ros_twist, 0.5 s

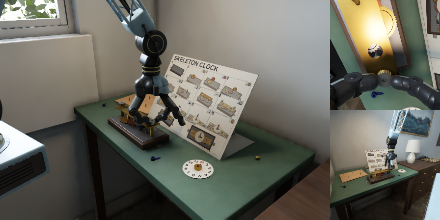R 555 -132 87, 0 0 -100, 80 -59 0, 18, tips 0 -22 157, 30 102 173, 0 19 160, -30 102 173. Base. Camera -81 -659 494, 74 54 -40, 59 -80 0

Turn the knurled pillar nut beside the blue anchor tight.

twist: {linear: {x: -0.002, y: 0.000, z: -0.013}, angular: {x: 0.00, y: 0.00, z: -1.88}}
gripper: {position: 0.003}
thumb: {thumb_x: 0.000, thumb_y: 0.000, thumb_z: 0.000}
index: {index_x: 0.000, index_y: -0.009, index_z: 0.004}
middle: {middle_x: 0.000, middle_y: 0.000, middle_z: 0.000}
ring: {ring_x: 0.000, ring_y: -0.009, ring_z: 0.004}
cmd_vel: {linear: {x: 0.000, y: 0.000}, angular: {z: 0.000}}
